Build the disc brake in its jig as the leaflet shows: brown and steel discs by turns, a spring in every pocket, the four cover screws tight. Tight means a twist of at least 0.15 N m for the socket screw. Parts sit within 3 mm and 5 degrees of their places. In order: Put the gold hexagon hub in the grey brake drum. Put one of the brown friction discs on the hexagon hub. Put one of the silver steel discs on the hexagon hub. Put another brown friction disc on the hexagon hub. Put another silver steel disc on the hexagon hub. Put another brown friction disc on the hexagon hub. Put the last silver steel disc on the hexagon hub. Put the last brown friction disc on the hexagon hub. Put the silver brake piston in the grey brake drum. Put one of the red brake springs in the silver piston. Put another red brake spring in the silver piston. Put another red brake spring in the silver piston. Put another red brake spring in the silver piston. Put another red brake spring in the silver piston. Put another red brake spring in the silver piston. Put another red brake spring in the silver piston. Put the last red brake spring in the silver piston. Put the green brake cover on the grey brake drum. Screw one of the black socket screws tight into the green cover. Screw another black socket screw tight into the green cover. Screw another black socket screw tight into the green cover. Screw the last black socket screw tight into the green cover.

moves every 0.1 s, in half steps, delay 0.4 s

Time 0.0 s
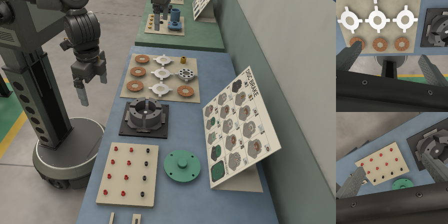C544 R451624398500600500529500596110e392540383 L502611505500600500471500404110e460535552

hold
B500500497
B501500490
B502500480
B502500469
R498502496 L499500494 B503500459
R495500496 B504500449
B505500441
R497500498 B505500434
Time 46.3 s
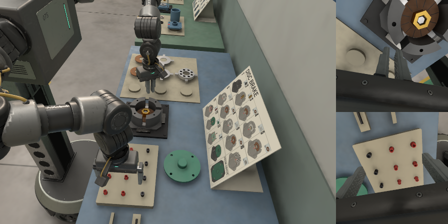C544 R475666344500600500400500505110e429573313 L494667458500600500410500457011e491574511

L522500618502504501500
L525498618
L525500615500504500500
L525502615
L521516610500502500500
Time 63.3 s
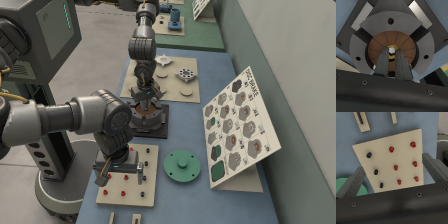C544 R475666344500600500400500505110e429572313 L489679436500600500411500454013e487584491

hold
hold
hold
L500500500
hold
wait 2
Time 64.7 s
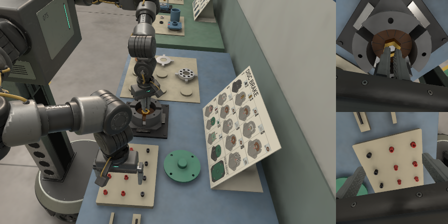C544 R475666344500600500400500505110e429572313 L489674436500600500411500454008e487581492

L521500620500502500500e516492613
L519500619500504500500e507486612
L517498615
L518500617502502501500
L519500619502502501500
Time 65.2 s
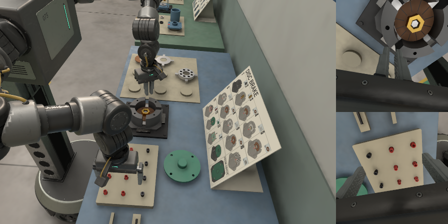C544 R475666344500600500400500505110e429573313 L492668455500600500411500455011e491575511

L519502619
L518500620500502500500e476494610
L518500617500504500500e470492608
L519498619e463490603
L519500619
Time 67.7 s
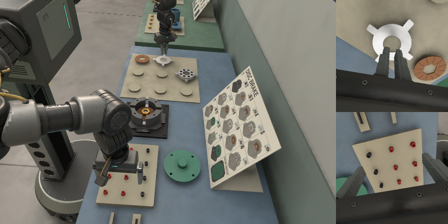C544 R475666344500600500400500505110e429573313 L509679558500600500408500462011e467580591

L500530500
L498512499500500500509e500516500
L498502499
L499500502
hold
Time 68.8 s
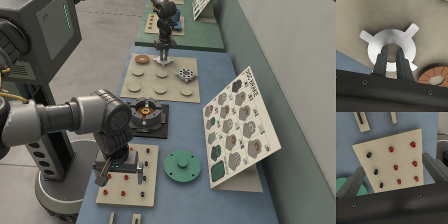C544 R475666344500600500400500505110e429573313 L509689558500600500407500462017e469587590

L491416440
L486446411e528466464
L483476391e543478447
L483492385e549490437
L479500383e552496426
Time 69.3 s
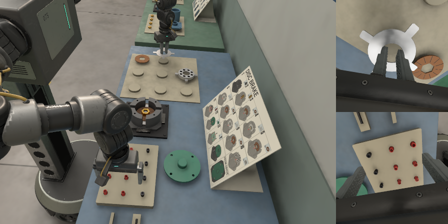C544 R475666344500600500400500505110e429573313 L508674556500600500407500462017e467579592

L479500383e550496422
L479498383e549498414
L479498383e545498409
L481498381
L481500381e536488394
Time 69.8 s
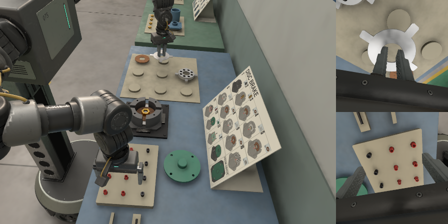C544 R475666344500600500400500505110e429573313 L504667530500600501407500462017e477575578

L481500381e530480389
L479498383e524484387
L481498384e518496392
L479498383e512502390
L479498383
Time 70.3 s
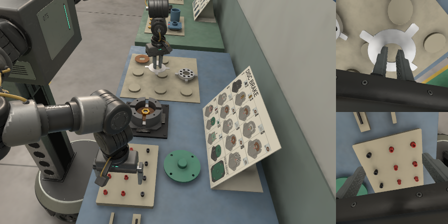C544 R475666344500600500400500505110e429573313 L499667500500600500407500462017e488574554

L479498383
L481500384
L481500384
L481498387e479504393
L482500393e474502399
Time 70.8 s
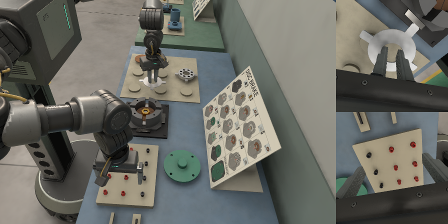C544 R475666344500600500400500505110e429573313 L495667471500600500407500462017e492572526

L486512421
L491524453
L496524482
L500514497
hold
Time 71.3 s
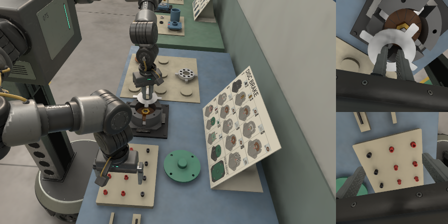C544 R475666344500600500400500505110e429572313 L490667442500600501407500462017e488575498

hold
L500500500
hold
hold
hold
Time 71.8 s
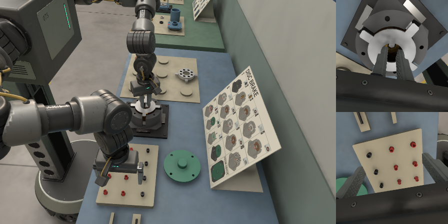C544 R475666344500600500400500505110e429573313 L489672436500600500407500462017e486578492

L500504500500502500500
L500510500
L500512500500502500500
hold
L500502500
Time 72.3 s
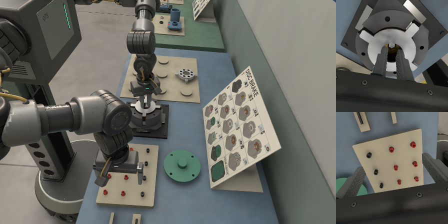C544 R475666344500600500400500505110e429573313 L489672436500600500407500462017e486578492

L497500500
L498500499
hold
L501502498
L500504500
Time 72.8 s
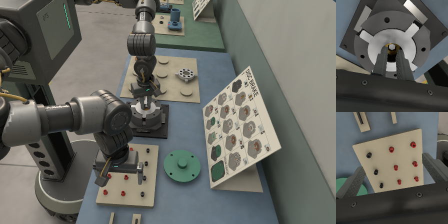C544 R475666344500600500400500505110e429573313 L489674436500600500407500464017e486580491

L499502502
hold
hold
hold
hold
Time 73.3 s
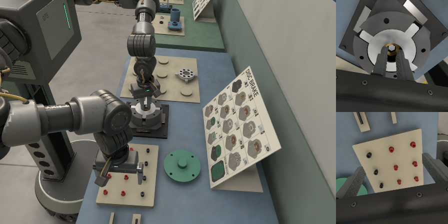C544 R475666344500600500400500505110e429573313 L489675435500600500407500463017e486580491

L500510500
L500520500
L499522502
L499516502
L500508500
L500502500
hold
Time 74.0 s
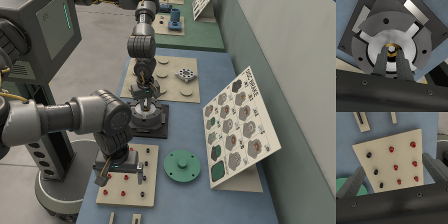C544 R475666344500600500400500505110e429573313 L489677436500600500407500463017e486582491

hold
L500498500500500500496
hold
hold
hold
L499500502
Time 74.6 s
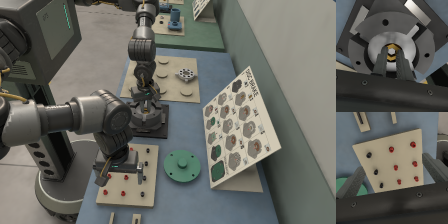C544 R475666344500600500400500505110e429573313 L489679436500600500407500464017e486584491

hold
hold
L500472500
L499446504
L498440519
L495454542500498500495e511460544
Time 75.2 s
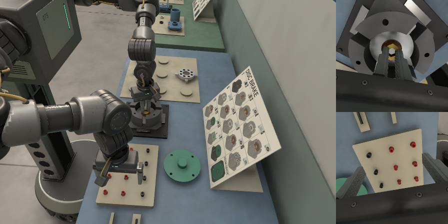C544 R475666344500600500400500505110e429573313 L489679436500600500407500464013e486584491

L492474575500496500500e519470573
L492488602500496500500
L489500618499496502500
L488500620499494502500
L488500620502494501500
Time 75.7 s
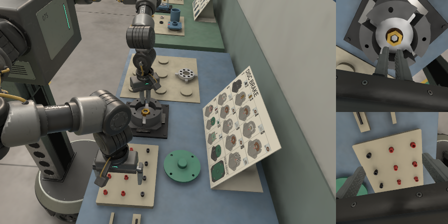C544 R475666344500600500400500505110e429573313 L488668441501600500407501463013e487576495

L488500617502496501500e502492608
L488500617502496501500e496490610
L488500617500494500500e489494613
L488502620502494501500e482498615
L488500620502494501500e475498614
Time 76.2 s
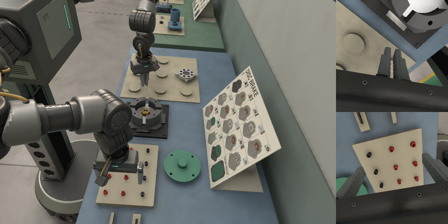C544 R475666344500600500400500505110e429573313 L486668470500600500409500459007e492574522

L487500619e466498616
L488498617500496500500
L488500617500494500500
L489500618500494500500
L488500620502494501500
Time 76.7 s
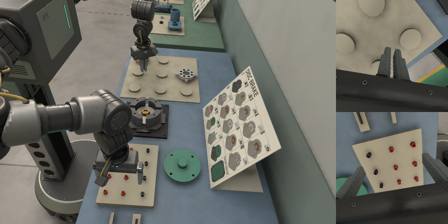C544 R475666344500600500400500505110e429573313 L482668499500600500411500455007e489573551

L488500620502496501500e420506610
L488500617500496500500e410506603
L489502615501494498500e407512595
L490516608e412522581
L491530597502496501500
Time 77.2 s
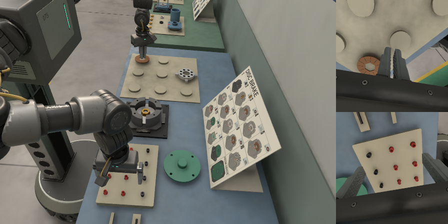C544 R475666344500600500400500505110e429573313 L480668529500600500413500451007e474575581

L493548565
L496556532
L499542507
L502520501
L501504498
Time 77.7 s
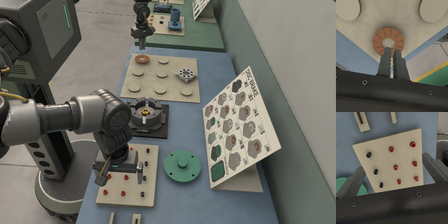C544 R475666344500600500400500505110e429572313 L477672555500600499415499448007e452579604

hold
hold
hold
hold
L500520500
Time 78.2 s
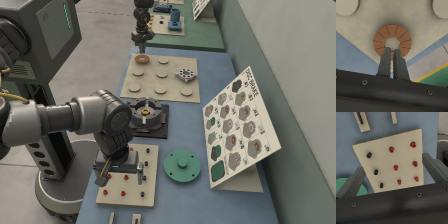C544 R475666344500600500400500505110e429572313 L477679558500600500415500448007e451583605

L498540499500502500500
L497550500
L500544500
L500530500
L500514500500500497509
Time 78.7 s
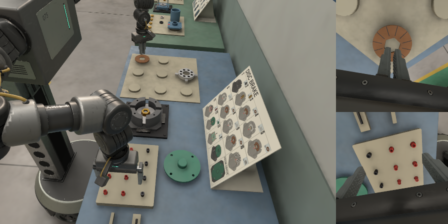C544 R475666344500600500400500505110e429572313 L477681558500600500415500448007e451584605

hold
L500498500500500500500
hold
hold
L500500500
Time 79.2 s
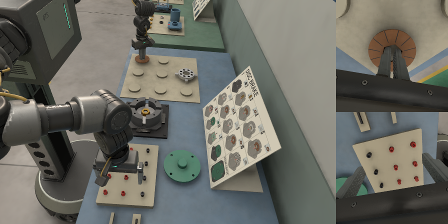C544 R475666344500600500400500505110e429572313 L477689558500600500414500448011e453589604

hold
hold
L500472500
L500442497e491466505
L501410488e492450504
L501402476e503448492
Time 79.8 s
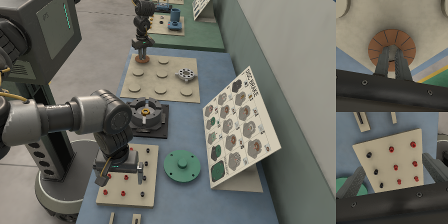C544 R475666344500600500400500505110e429572313 L477689558500600500414500448013e453589604

L506416444500502500500e533452470
L507448412e569460440
L512476390e592470417
L512492383e596480402
L512498380500502500500e592486394
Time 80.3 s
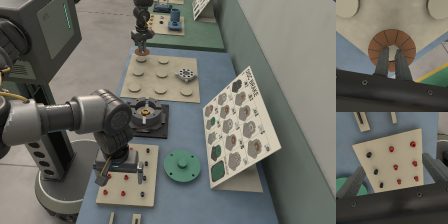C544 R475666344500600500400500505110e429573313 L477674555500600500414500448013e451581605

L511500382e584490385
L511500382
L509498383499502502500
L511498382
L512498383
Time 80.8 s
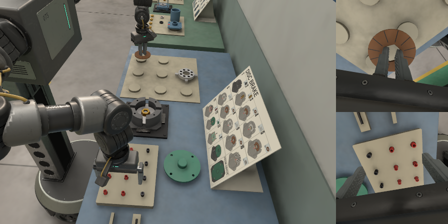C544 R475666344500600500400500505110e429572313 L480667530500600500414500449013e472574584

L511500382e536498381
L512498383498502499500e527494384
L509498383
L509498383
L511500385500502500500
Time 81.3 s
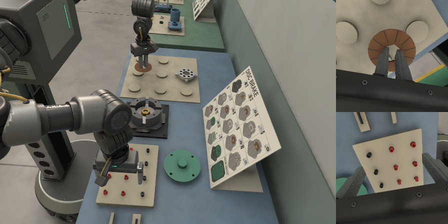C544 R475666344500600500400500505110e429573313 L482667500499600500413500451013e488573555

L512500383
L512498383498502499500e490500389
L511498385
L511498387
L509500393
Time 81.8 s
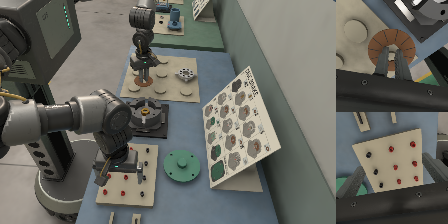C544 R475666344500600500400500505110e429572313 L485667471499600500412500452013e492574526

L507514419498502499500
L504526455
L503526482
L502514497
hold
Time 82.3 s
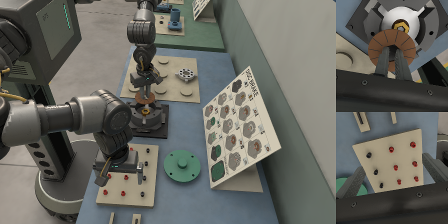C544 R475666344500600500400500505110e429573313 L488667442499600500412500452013e488575498

hold
hold
L500516500
L502532501
L500538503
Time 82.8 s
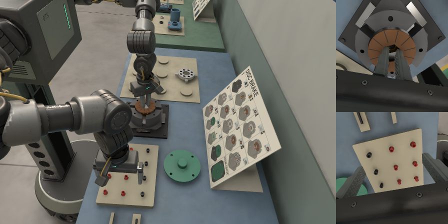C544 R475666344500600500400500505110e429573313 L489672436500600500412500453013e487579492

L502530501
L500516500
hold
hold
L499500502500500500496
